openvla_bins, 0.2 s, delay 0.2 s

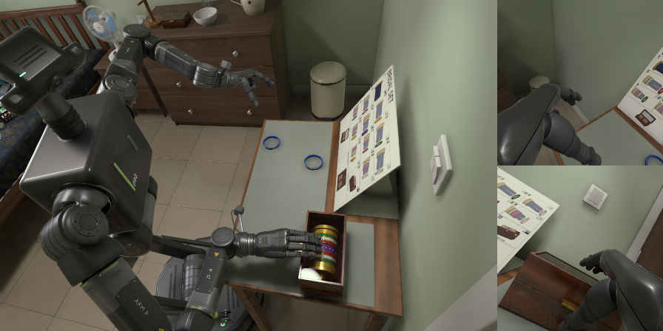R 154 221 874, 87 31 39, 49 -43 -76, 96, tips 15 -11 123, 21 104 125, 4 105 126, -13 105 122, -28 103 103. L 52 -264 1141, 73 62 29, -48 77 -42, 95, tips 15 8 124, 24 -101 126, 6 -102 125, -10 -40 66, -21 -39 60. Camera 915, -18 -62 -76

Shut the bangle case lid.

109 111 108 128 128 128 255 128 128 128 128 128 128 128 128 128 128 128 128 128 128 128 128 128 128 128 128 128 250 128 128 128 128 128 128 128 128 128 128 128 128 128 128 128
